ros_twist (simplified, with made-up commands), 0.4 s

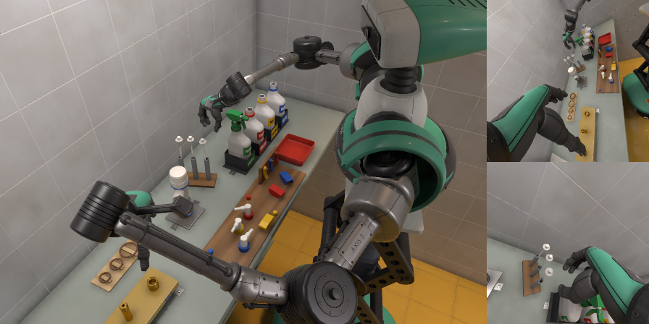R 510 -156 1084, 6 -1 -100, 86 -50 6, 31, tips 15 25 124, 23 70 125, 6 72 125, -10 40 66, -21 39 59. L 438 422 1259, 0 1 -100, -35 94 0, 96, tips 15 12 123, 21 -106 124, 4 -106 125, -13 -107 122, -28 -104 102. Base. Camera 156 784 1823, 19 -72 -67, -97 -24 -2

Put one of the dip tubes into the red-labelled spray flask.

right_twist: {linear: {x: 0.102, y: 0.010, z: -0.014}, angular: {x: 0.00, y: 0.00, z: 0.00}}
right_gripper: {position: 0.019}
right_thumb: {thumb_x: 0.000, thumb_y: 0.014, thumb_z: -0.005}
right_index: {index_x: 0.000, index_y: -0.006, index_z: -0.002}
right_middle: {middle_x: 0.000, middle_y: -0.006, middle_z: -0.002}
right_ring: {ring_x: 0.000, ring_y: 0.001, ring_z: -0.004}
right_little: {little_x: 0.001, little_y: 0.000, little_z: -0.006}
left_twist: {linear: {x: 0.000, y: 0.000, z: 0.000}, angular: {x: 0.00, y: 0.00, z: 0.00}}
left_gripper: {position: 0.096}
left_thumb: {thumb_x: 0.000, thumb_y: 0.000, thumb_z: 0.000}
left_index: {index_x: 0.000, index_y: 0.000, index_z: 0.000}
left_middle: {middle_x: 0.000, middle_y: 0.000, middle_z: 0.000}
left_ring: {ring_x: 0.000, ring_y: 0.000, ring_z: 0.000}
left_little: {little_x: 0.000, little_y: 0.000, little_z: 0.000}
cmd_vel: {linear: {x: 0.000, y: 0.000}, angular: {z: 0.000}}
